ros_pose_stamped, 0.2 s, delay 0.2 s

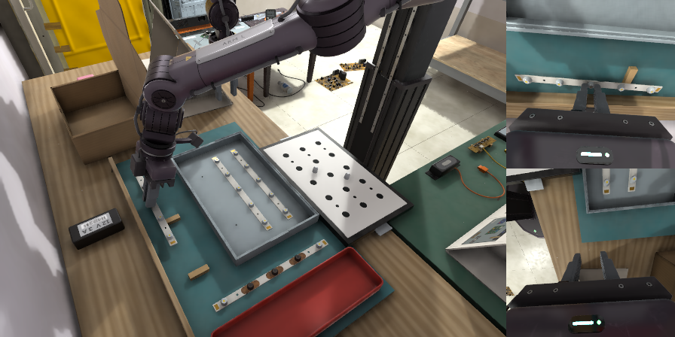R 413 -91 119, 0 0 -100, 99 11 0, 34. L 682 111 35, 33 8 -94, -11 99 5, 11. Base. Camera 680 616 593, -31 -63 -71, -90 43 2
right_pose: {position: {x: 0.4127, y: -0.0909, z: 0.1195}, orientation: {x: -0.668, y: -0.744, z: 0.000, w: 0.001}}
right_gripper: {position: 0.0343}
left_pose: {position: {x: 0.6822, y: 0.1110, z: 0.0349}, orientation: {x: -0.050, y: 0.983, z: 0.033, w: 0.172}}
left_gripper: {position: 0.0113}
base: {forward: 0.0000, left: 0.0000, turn_left: 0.000}

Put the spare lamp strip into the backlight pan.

right_pose: {position: {x: 0.4128, y: -0.0908, z: 0.1196}, orientation: {x: -0.668, y: -0.744, z: 0.001, w: 0.001}}
left_pose: {position: {x: 0.6686, y: 0.1158, z: 0.0648}, orientation: {x: -0.050, y: 0.983, z: 0.032, w: 0.172}}
left_gripper: {position: 0.0000}
